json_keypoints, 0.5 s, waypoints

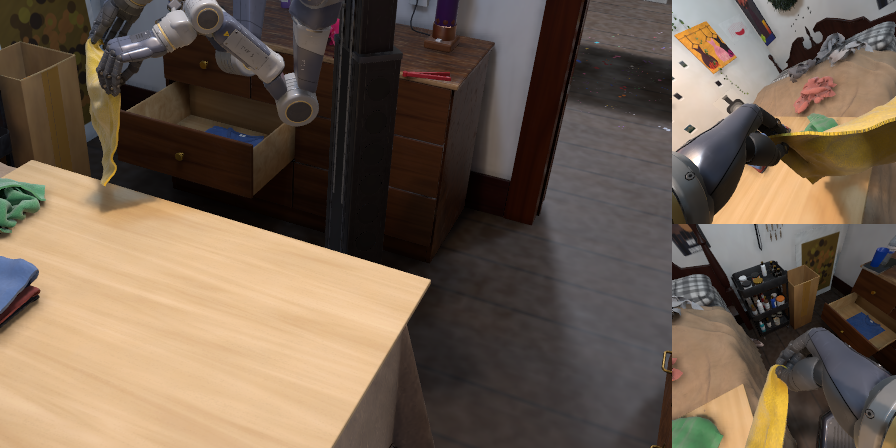R 498 -160 282, 60 15 -78, 0 -98 -19, 0, tips 17 46 122, 21 60 126, 3 54 125, -12 50 122, -28 53 109. L 497 120 284, 38 -6 -92, -93 0 -38, 0, tips 12 -49 121, 22 -57 126, 3 -57 127, -12 -48 122, -27 -50 109. Base. Camera 664 1665 943, -34 -77 -54, -93 37 5
{"right": {"points": [425.4, -178.0, 376.2, 497.9, -150.2, 284.1, 497.9, -169.8, 280.4], "thumb": [16.8, 45.8, 122.4], "index": [21.0, 60.2, 126.2], "middle": [3.3, 54.2, 124.8], "ring": [-12.4, 50.3, 121.7], "little": [-27.8, 52.9, 109.3]}, "left": {"points": [452.0, 128.0, 394.9, 488.2, 120.3, 280.3, 506.7, 120.3, 287.9], "thumb": [12.0, -48.6, 121.4], "index": [22.3, -56.7, 126.5], "middle": [2.6, -56.7, 126.5], "ring": [-12.3, -47.8, 121.5], "little": [-27.3, -49.7, 109.5]}, "base": [0.0, 0.0, 0.000]}

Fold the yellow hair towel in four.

{"right": {"points": [423.4, -174.0, 377.5, 496.0, -146.4, 285.4, 495.9, -166.0, 281.7], "thumb": [16.8, 56.9, 117.6], "index": [20.1, 46.6, 121.3], "middle": [3.9, 50.6, 123.5], "ring": [-12.4, 50.2, 121.7]}, "left": {"points": [450.1, 132.6, 395.3, 486.4, 124.7, 280.8, 504.9, 124.7, 288.4], "thumb": [16.8, -58.0, 117.4], "index": [19.8, -44.5, 122.1], "middle": [4.4, -49.3, 122.6], "ring": [-12.3, -48.1, 121.5], "little": [-27.3, -49.6, 109.4]}, "base": [-54.4, 72.1, 0.213]}
